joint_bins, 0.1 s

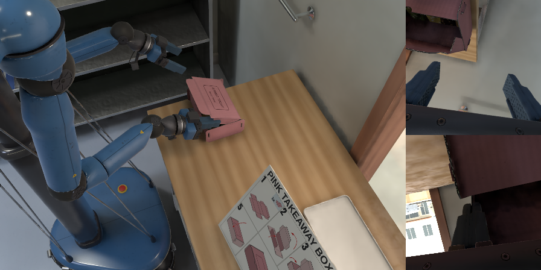R joints -30 -20 101 -66 -32 77, 479 -113 102, 94 -3 -35, 5 100 4, 1. L joints -9 -25 129 6 -54 0, 442 138 174, 74 -20 -64, 18 98 -10, 94. Torso joints 807. Base. Camera 187 -842 1178, 18 53 -83, 93 -36 -3

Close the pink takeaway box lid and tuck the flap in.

128 128 128 128 128 128 0 125 145 121 133 106 127 254 128 128 128 128
